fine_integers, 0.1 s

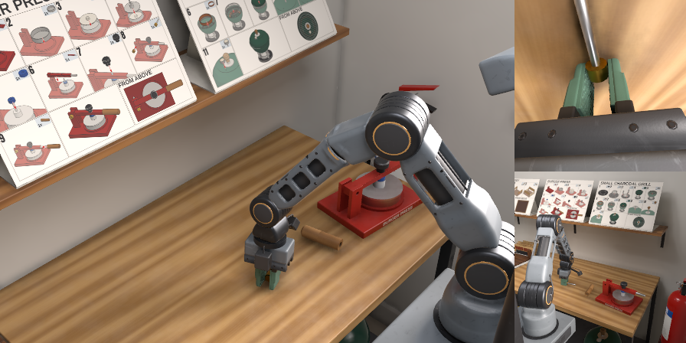R 459 169 15, -5 11 -99, -93 -36 1, 19. Base. Camera -263 987 1068, 55 -60 -57, -74 -68 0
45904,16931,1535,-25410,17355,1540,1945,0,0,0

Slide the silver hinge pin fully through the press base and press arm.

45915,16910,1532,-25402,17356,1537,58,-2,0,0
